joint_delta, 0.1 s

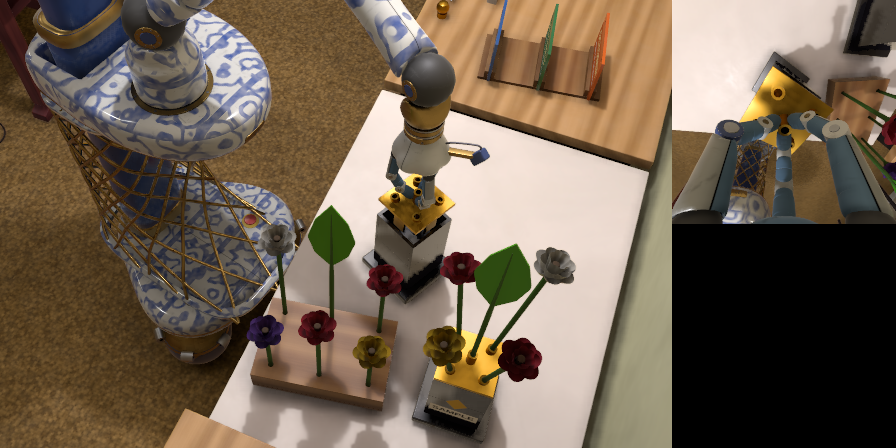R joints -32 44 -47 81 32 66 81, 605 17 237, 6 -4 -100, -17 -99 3, 9, tips 0 -12 145, 12 6 145, -10 6 145. Torso joints 508. Base. Camera 901 -631 1239, -31 44 -84, 82 58 0

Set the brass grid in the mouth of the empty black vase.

R502508506509505484497491t500515491i478487484m520492487
